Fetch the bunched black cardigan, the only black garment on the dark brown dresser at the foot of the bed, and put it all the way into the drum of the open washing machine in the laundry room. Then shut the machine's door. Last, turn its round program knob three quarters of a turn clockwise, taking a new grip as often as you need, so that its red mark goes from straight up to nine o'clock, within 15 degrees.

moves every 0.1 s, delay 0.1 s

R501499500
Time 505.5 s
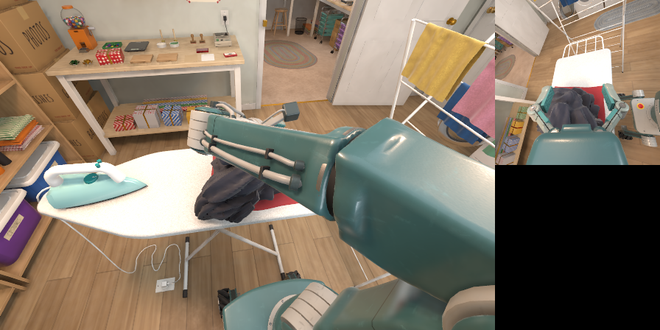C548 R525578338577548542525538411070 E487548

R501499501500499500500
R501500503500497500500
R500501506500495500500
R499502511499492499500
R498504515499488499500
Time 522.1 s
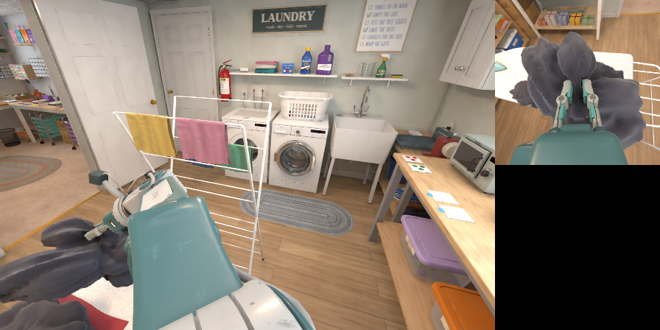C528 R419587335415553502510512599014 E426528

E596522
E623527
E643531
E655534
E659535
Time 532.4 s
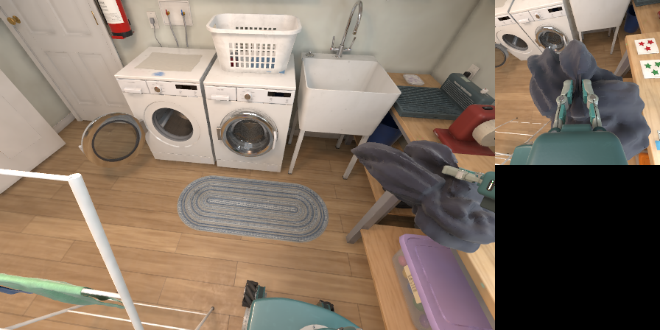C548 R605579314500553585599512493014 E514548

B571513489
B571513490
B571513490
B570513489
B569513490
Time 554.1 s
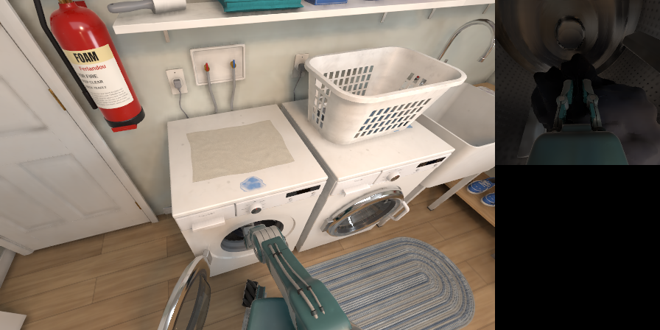C548 R496760396479519596592537513014 E514548

R500498499500500500540
R500498499500500500540
R500497499501500500540
R501497499501500500540
R501498499500500500528
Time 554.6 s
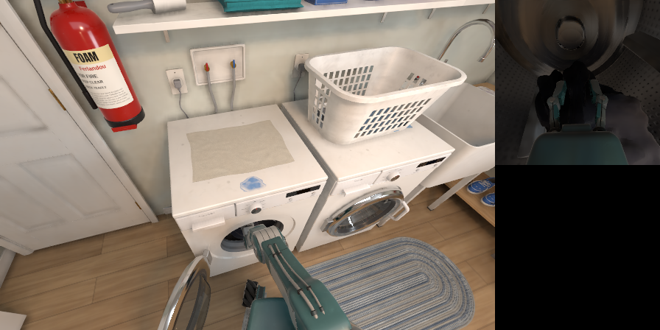C548 R495759396479519596592536513050 E514548

hold
hold
R501499496
R503499492
R507499484
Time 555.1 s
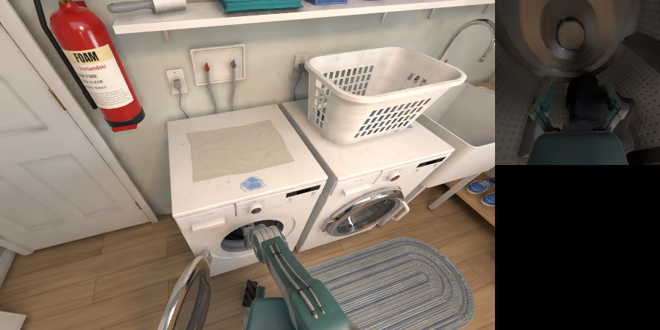C548 R496760394479519596592536513070 E514548

R510499476
R513499467
R516500458
R519499453499500500500
R520497451497501500500
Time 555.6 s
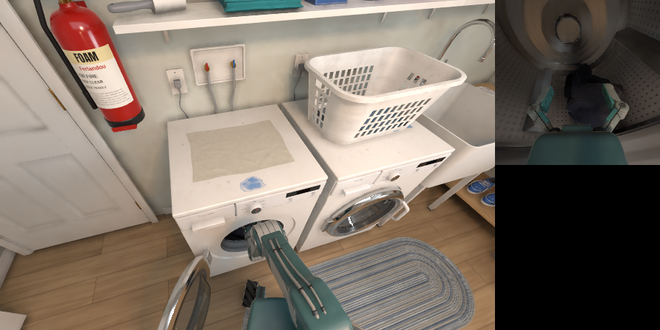C548 R502760377479520596592536513070 E514548

R519495451496501500500
R518494451495500499500
R518491452494500499500
R519489453493500499500
R520484457492500499500
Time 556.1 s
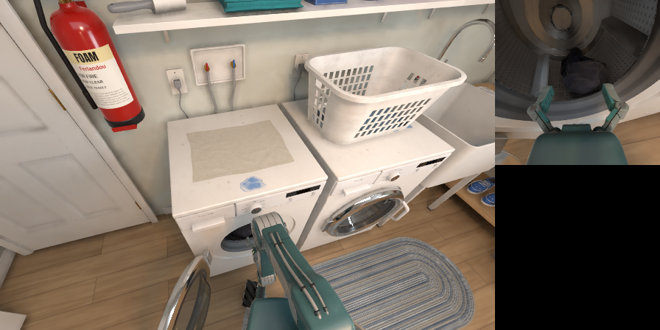C548 R512758350480530593593536509070 E514548

R521478462491501501500
R523472470490501502500
R524466478490501503500
R524460484489502505500
R525456488488502506500
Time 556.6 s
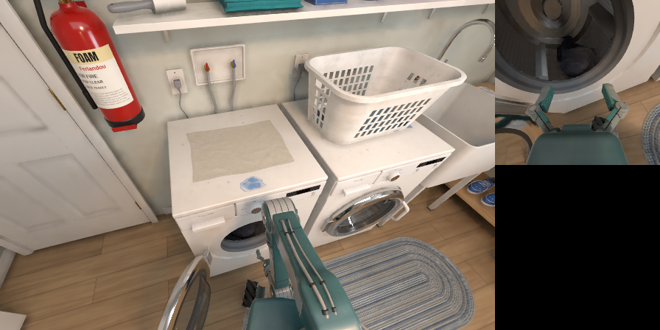C548 R524743333480546586592540500070 E514548

R526455490488502506500
R526455490489502506500
R522461492490502505500
R518469493492502504500
R513477495494501503500
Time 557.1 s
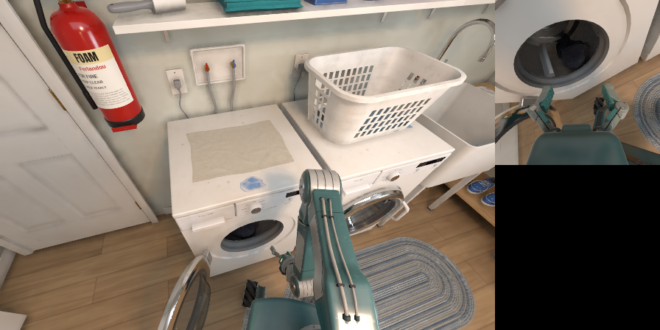C548 R537721327478561576587548487070 E514548

R508485497497500502500
R504492498499500501500
R502496499499500501500
hold
hold
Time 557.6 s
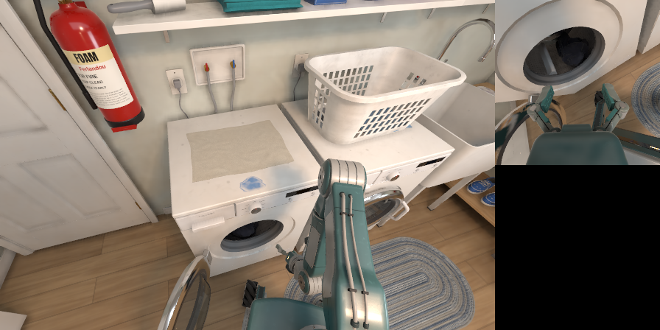C548 R540716326476564573585549484070 E514548

R500499499 B500501500
B497502500
B490503500
B481506500
B472509500
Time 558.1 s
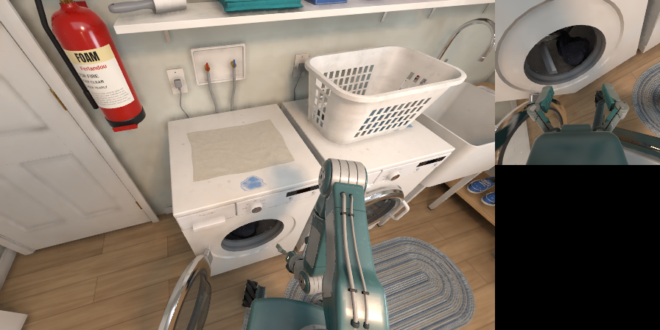C548 R540716326476564573585550484070 E514548

B463512499
B456514499
B450516499
B445518499
B440519499
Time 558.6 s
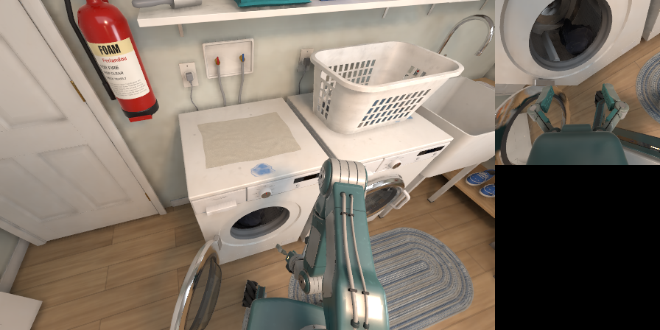C548 R540716326476564573585550484070 E514548

B437520499
B436520499
B436521499
B437520500
B439520500
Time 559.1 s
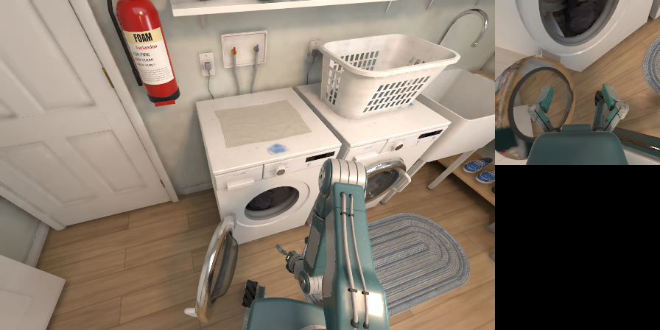C548 R540716326476564573585549484070 E514548

B442519499
B447517499
B452515499
B459513499
B467511500
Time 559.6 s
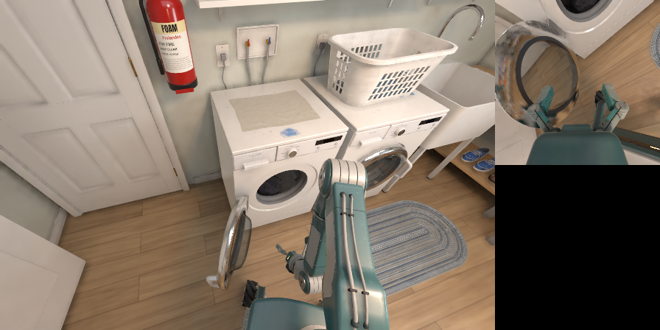C548 R540716326476564573585549484070 E514548

B476508500
B484505500
B493502500
hold
hold
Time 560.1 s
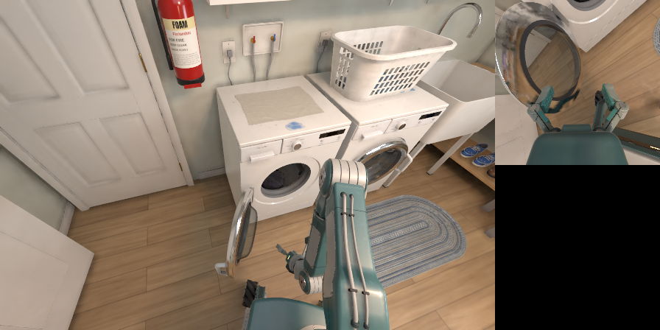C548 R541716326476564573585549484070 E514548

hold
hold
R497496501500498499496
R492493503499494498485
R485488507498489496500
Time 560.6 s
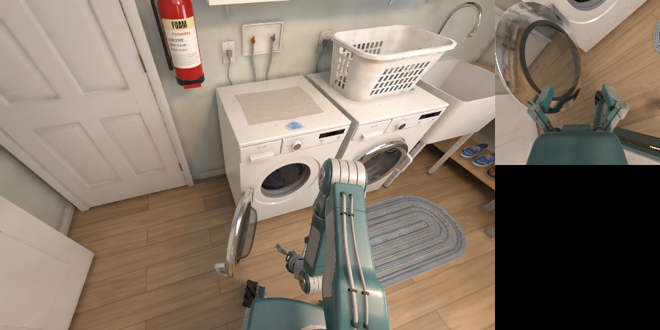C548 R539715327475565572586548486068 E514548

R480484510497486495480
R477482511496484494500
R477481511496483494484
R477480511497483494500
R476480511497483494484
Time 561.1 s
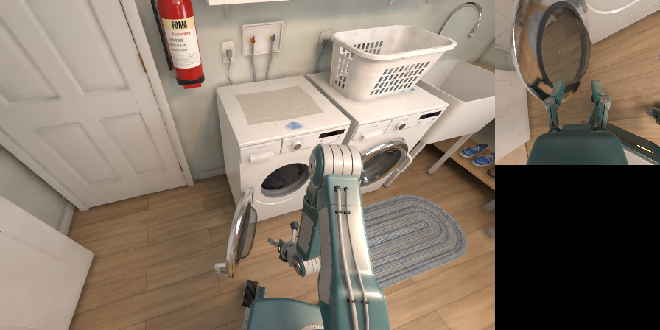C548 R527707333464572559592539509032 E514548

R476481512496483494500
R477481512496483494484
R477481511497483494500
R477482511497483494486
R474484512496483494500
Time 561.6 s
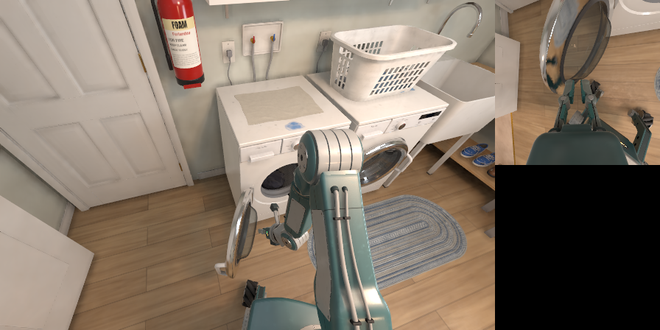C548 R514697339457580541588529536007 E514548

R470486514496483494500
R466491516496483494500
R463496518496483494500
R463499518497485495500
R466500516497486495500
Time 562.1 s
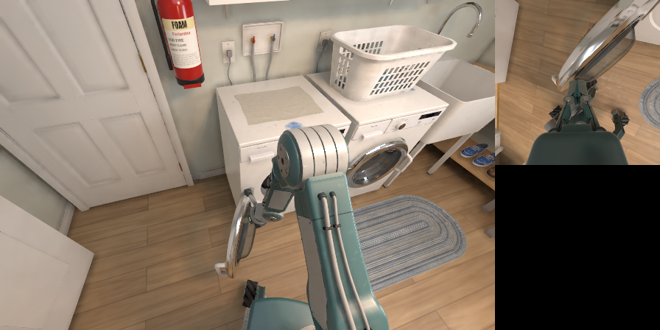C548 R496693349457588520576523561000 E514548

R467501515497486495500
R467503515497486495500
R468508515497487495500
R474521513498488496500
R482532508498490497500
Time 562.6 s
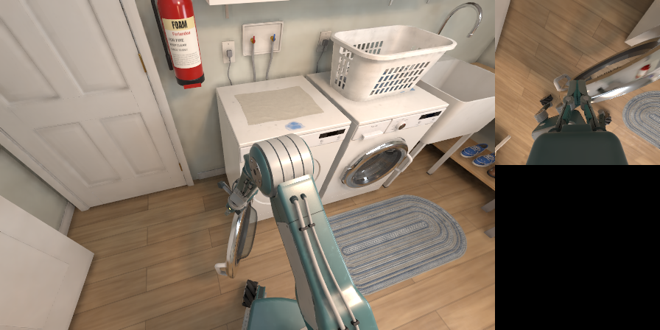C548 R477697359463593505560520577000 E514548

R494536503498493498500
R507532499499497499500
R523521494500503501500
R535510489501508502500
R543502487501512503500
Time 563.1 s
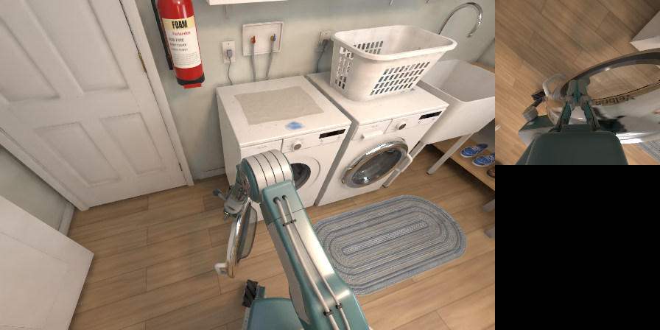C548 R481713359464593501557521580000 E514548

R548500486501515504500
R547498488501517505500
R545499491501518505500
R545499496502518505500
R545499499502518505500
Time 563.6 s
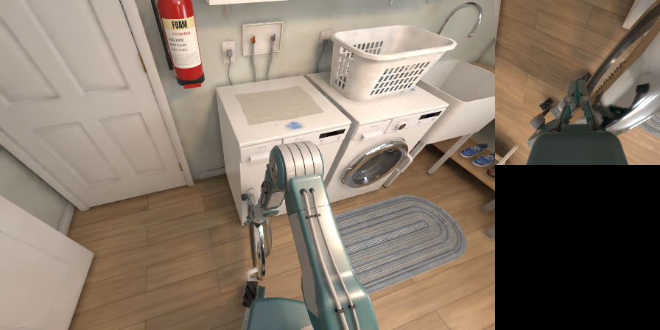C548 R505714353459590514576525560000 E514548

R546500502503517505500
R547500505505516505500
R549501509506516506500
R550500514507516506500
R549501518508516506500
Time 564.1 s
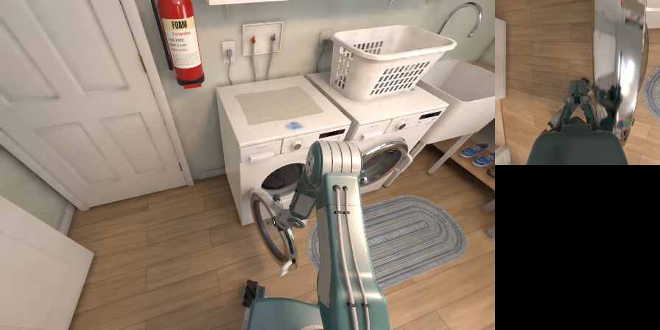C548 R532714356457583535588530536000 E514548

R546500522509515505500
R545500526509514504500
R544500530509512503500
R542500533509509502500
R538499536510507502500
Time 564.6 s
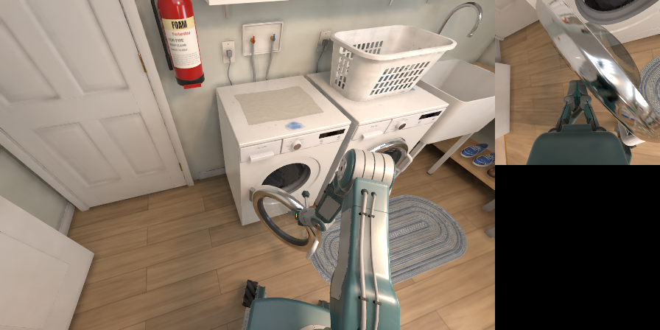C548 R557715370463572558593533518000 E514548

R534499539510506501500
R531499541509506500500
R527499543509506499500
R523499544509506499500
R517499543509505499500
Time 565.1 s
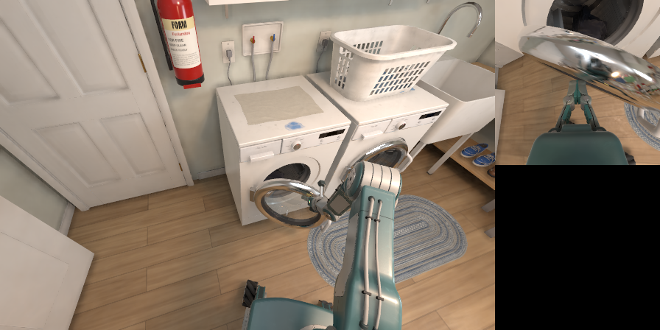C548 R575716393470560574594531513000 E514548

R513499541508505499500
R511499540507505499500
R509499539507505498500
R506499536507505498500
R503499531506504499500
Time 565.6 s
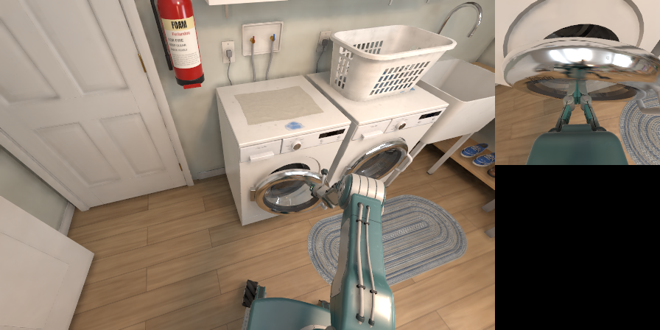C548 R582716415478550584596528508000 E514548

R501498527505504499500
R499498524504503498500
R498499521504503498500
R498499517503503499500
R498499512502502499500
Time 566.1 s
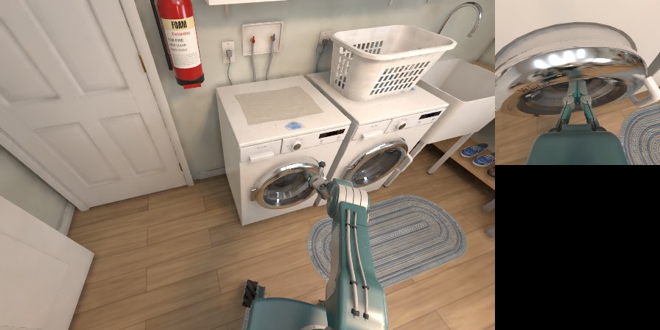C548 R583716428485543589597525505000 E514548

R498498507
R498498502501500500500
hold
hold
hold
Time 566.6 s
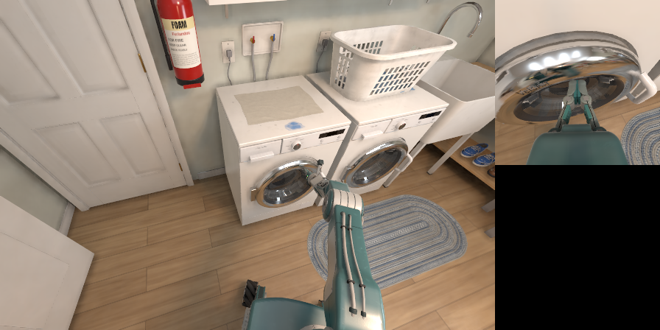C548 R583716432486541590597524504000 E514548

R500494496502500500510
R499488493504499500524
R496479490507498501500
R493470487509497502533
R488462488512496502500
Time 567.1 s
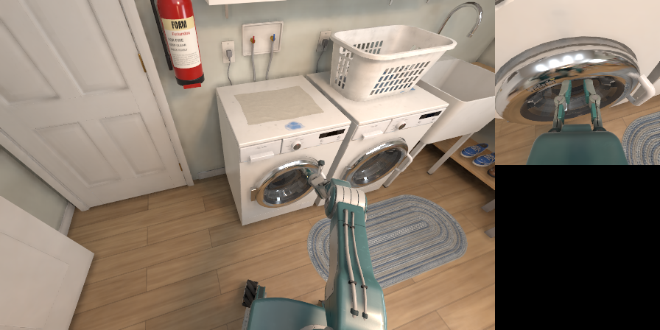C548 R581710428484534593597525507026 E514548

R484455491514495503527
R479452497514495504500
R477451502514495504517
R478457504513496503500
R483465503510497503506
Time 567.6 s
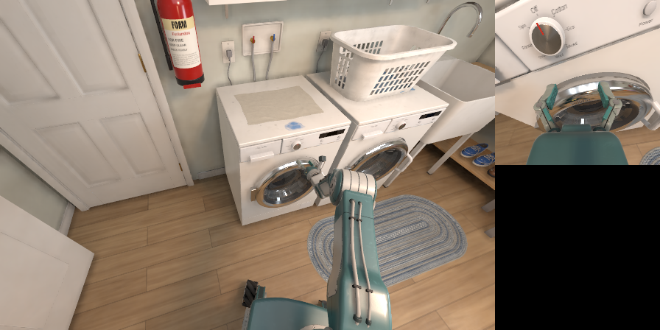C548 R571686426475509596594526522067 E514548

R488476502507497502500
R493484501504498501500
R497492500
R500496500501500500500
hold
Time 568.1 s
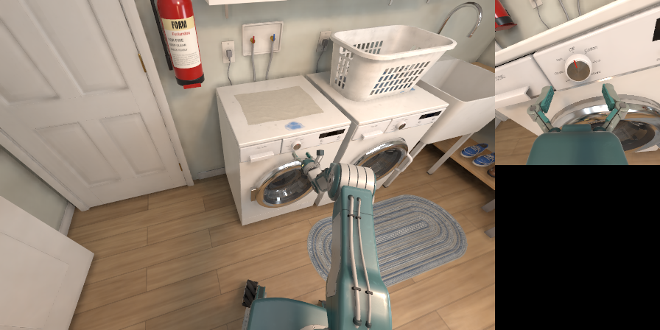C548 R566677427472501596593526527070 E514548

hold
hold
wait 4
R499498505
R497497511
R495497517
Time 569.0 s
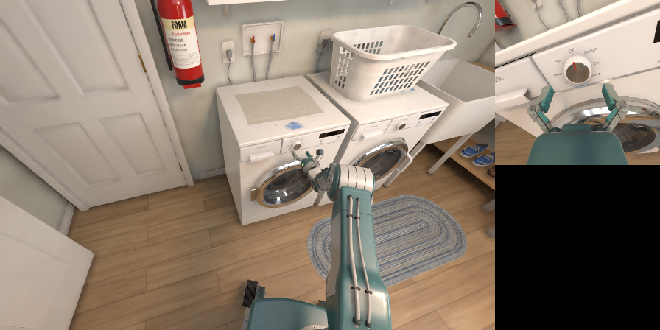C548 R566677430472500596593526527070 E514548

R494497521
R495497519
R497497513
R499497506
hold
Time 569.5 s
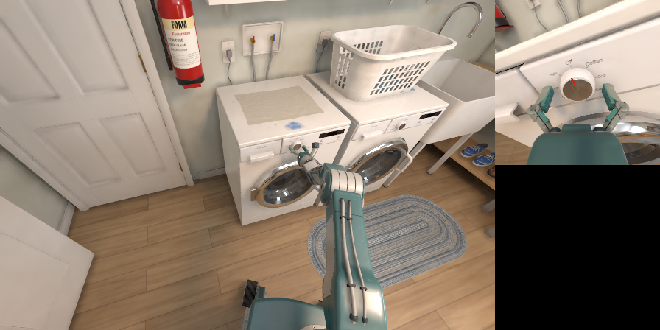C548 R564677439472500596593526527070 E514548

R500498499
R500498499500500500460
R500498499500500500460
R500498499500500500460
R500498499500500500460
R500497500500500500460
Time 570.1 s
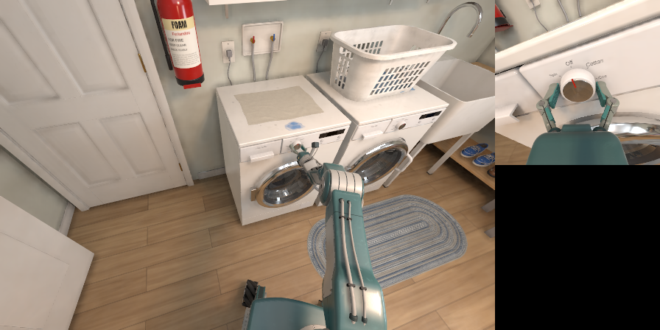C548 R564677439472500596593526527050 E514548

R500497500501500500490
R500498500500500502490
R500498500497500511490
R500498500494500522500
R500498501490500534500
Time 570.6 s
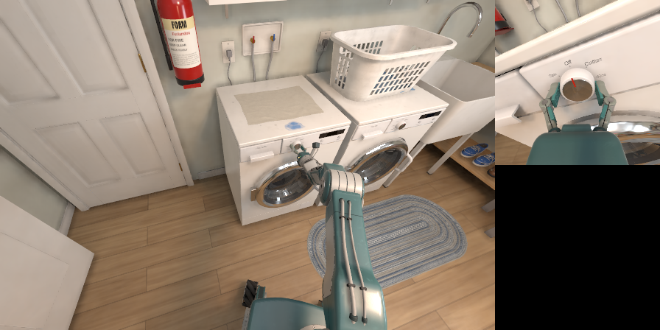C548 R564677439472500596589537526050 E514548

R500498501487500544500
R500498501485500549500
R500498501485500550500
R500498501485500550500
R500498501485500550500
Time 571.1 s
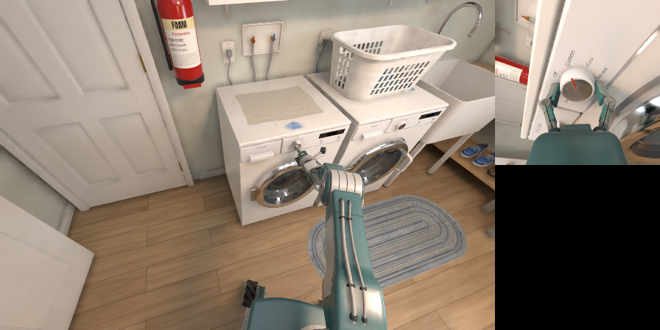C548 R564677439472500596528595508050 E514548

R500498501485500549500
R500498501485501549500
R500499501485501550500
R500499501485500550500
R500499501485500550500
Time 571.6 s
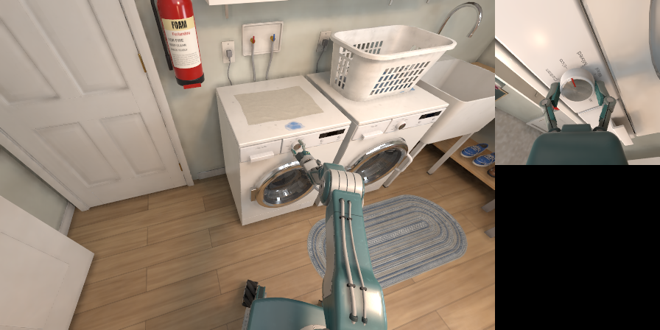C548 R564676439472500596440578482050 E514548

R500499501485500550500
R500499500485501550500
R500499500485501549500
R499499500485500549500
R499499500485500550500
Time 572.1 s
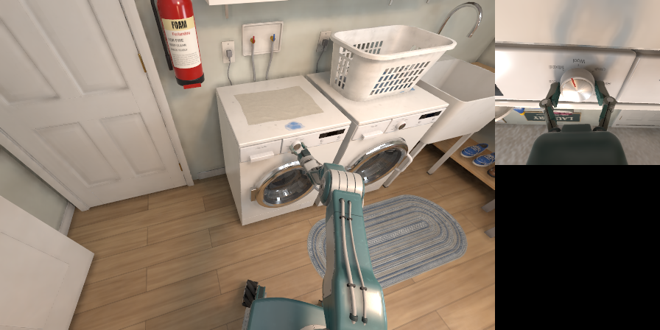C548 R564676439472500596404491472050 E514548

R499499500484500550500
R499499500484500549500
R499499500485500549500
R499499500485501550500
R499499500485500550500
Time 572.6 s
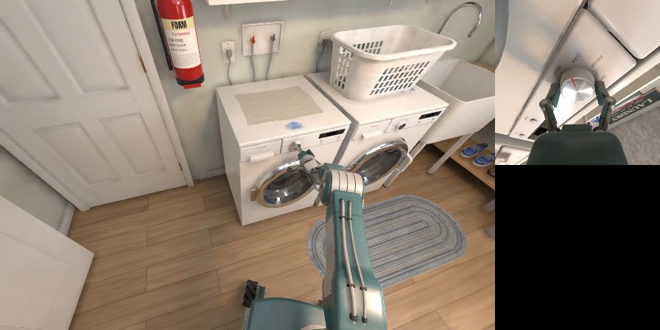C548 R564676439472500596454412486050 E514548

R499499500485500548500
R499499500488500539500
R499498500491500528500
R499498500495500515500
hold
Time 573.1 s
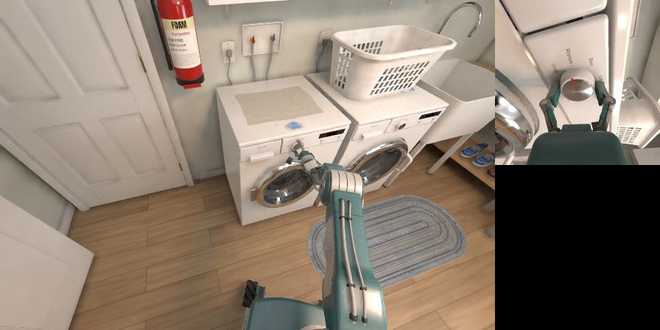C548 R564677439472500596521402506050 E514548

hold
R500498499500500500500
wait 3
R500498499500500500520
hold
hold
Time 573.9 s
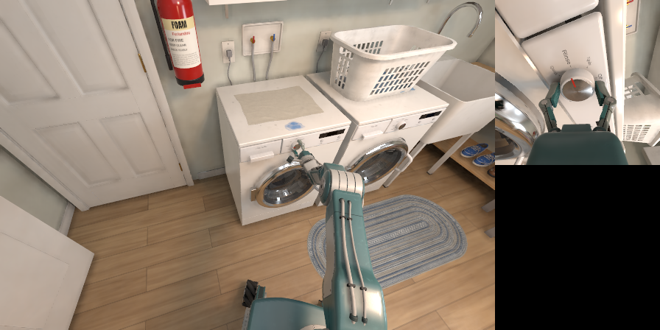C548 R564677439473500596524403507061 E514548

hold
hold
R502498491
R505497481
R510496467
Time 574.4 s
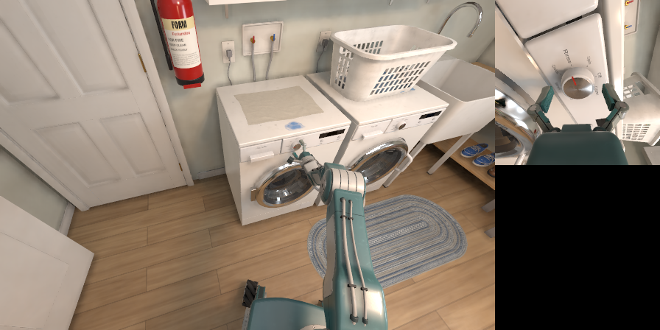C548 R565676435473500596524403507070 E514548

R514495455
R513495457
R510496469
R506497483
hold
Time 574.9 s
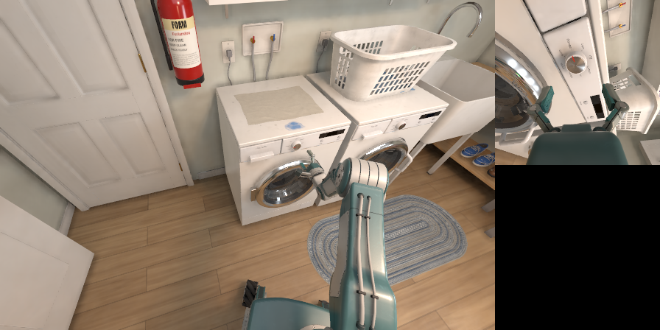C548 R570675417473500596524403507070 E514548

R500499498500499501500
hold
hold
hold
hold
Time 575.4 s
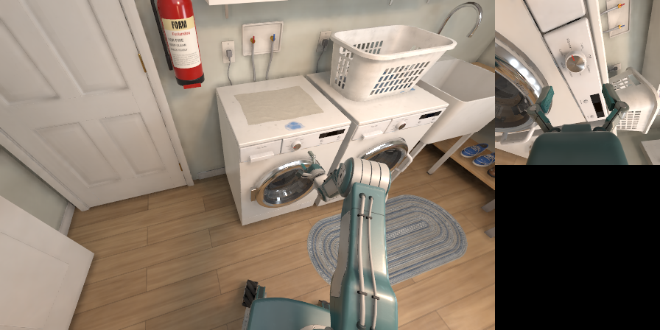C548 R570675417472500596525404508070 E514548

hold
hold
hold
hold
hold
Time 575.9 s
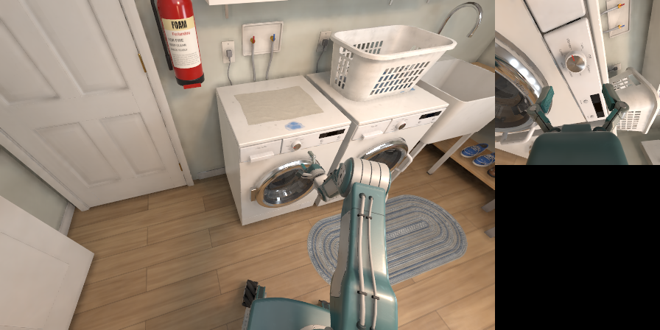C548 R570675417472500596525404508070 E514548

done
